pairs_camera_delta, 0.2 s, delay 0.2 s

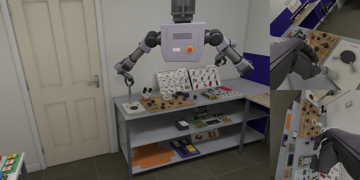R 797 -227 1834, 36 75 55, -91 15 40, 4, tips 15 33 108, 22 60 109, 5 44 74, -11 40 66, -27 38 59. L -59 -49 2067, 4 94 33, -100 1 10, 16, tips 15 -31 124, 22 -60 125, 5 -64 125, -12 -43 56, -28 -40 51. Base. Camera 1639, -5 -94 -33

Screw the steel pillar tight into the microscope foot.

R: position x=+0 y=+0 z=+0 grip=+1 thumb thumb_x=+0 thumb_y=-1 thumb_z=+0 index index_x=+0 index_y=+0 index_z=+0 middle middle_x=+0 middle_y=+0 middle_z=+0 ring ring_x=+0 ring_y=+0 ring_z=+0 little little_x=+0 little_y=+0 little_z=-1 | L: position x=+0 y=+0 z=+1 rotation rx=-0.4 ry=-9.2 rz=-3.2 grip=+3 thumb thumb_x=+0 thumb_y=+1 thumb_z=+0 index index_x=+0 index_y=-2 index_z=+0 middle middle_x=+0 middle_y=-2 middle_z=+0 ring ring_x=+0 ring_y=+0 ring_z=+0 little little_x=+0 little_y=+0 little_z=+0 | base forward=+0 left=+0 turn_left=+0.0
